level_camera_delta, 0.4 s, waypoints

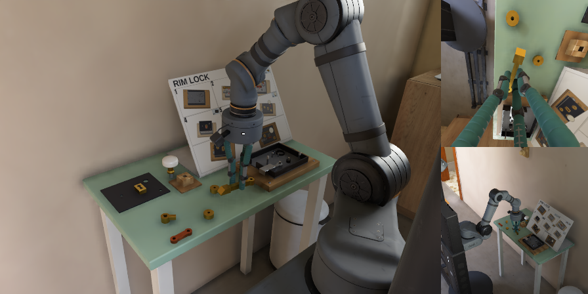R 54 507 762, -1 100 1, -100 -1 1, 17. Base. Camera 558, 1 47 88, 100 -1 0

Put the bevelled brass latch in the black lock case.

R535448562516492507492 B500500500
